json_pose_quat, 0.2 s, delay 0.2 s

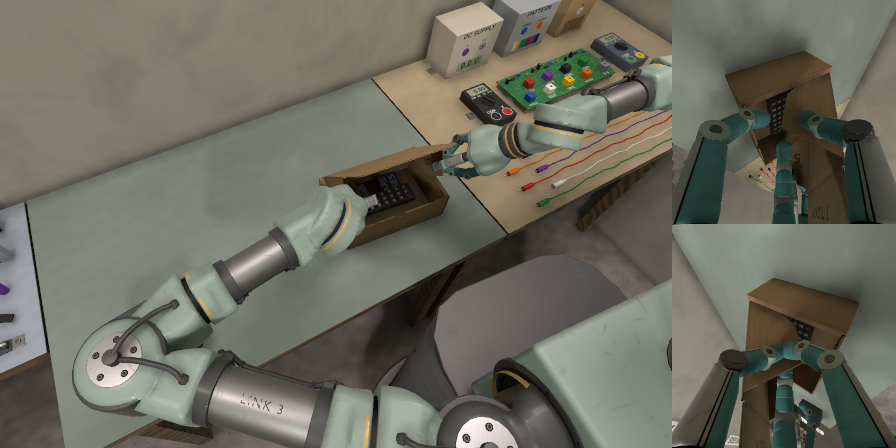R 490 -64 134, 51 37 -77, -82 47 -32, 1, tips 0 -7 145, 6 2 145, -10 7 148. L 467 160 131, 50 -38 -78, 83 46 31, 35, tips 0 26 147, 22 -13 147, -22 -13 147. Base. Camera 88 348 763, 48 -21 -85, -39 -92 1
{"right": {"position": [0.490, -0.064, 0.134], "rotation": [0.337, -0.513, 0.790, 0.019], "gripper": 0.001, "thumb": [0.000, -0.007, 0.145], "index": [0.006, 0.002, 0.145], "middle": [-0.010, 0.007, 0.148]}, "left": {"position": [0.467, 0.160, 0.131], "rotation": [0.334, 0.517, 0.788, -0.021], "gripper": 0.035, "thumb": [0.000, 0.026, 0.147], "index": [0.022, -0.013, 0.147], "middle": [-0.022, -0.013, 0.147]}, "base": [0.000, 0.000, 0.000]}

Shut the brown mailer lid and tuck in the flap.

{"right": {"position": [0.490, -0.063, 0.132], "rotation": [0.335, -0.515, 0.789, 0.020], "gripper": 0.000, "thumb": [0.000, 0.003, 0.140], "index": [-0.008, -0.005, 0.136], "middle": [0.009, -0.005, 0.135]}, "left": {"position": [0.457, 0.163, 0.131], "rotation": [0.334, 0.517, 0.788, -0.022], "gripper": 0.044, "thumb": [0.000, 0.030, 0.146], "index": [0.027, -0.015, 0.147], "middle": [-0.026, -0.015, 0.147]}}
